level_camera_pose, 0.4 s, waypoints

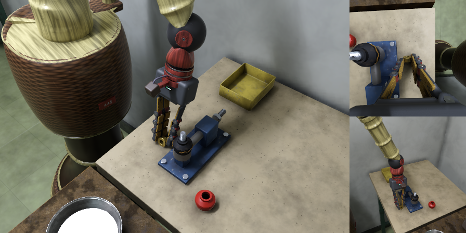R -21 639 529, -17 97 -20, -76 0 65, 23. Camera 665, 0 73 68, 100 0 0
R495660382483597480424500565023

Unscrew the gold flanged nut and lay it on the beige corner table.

R494656383496600495424500565014
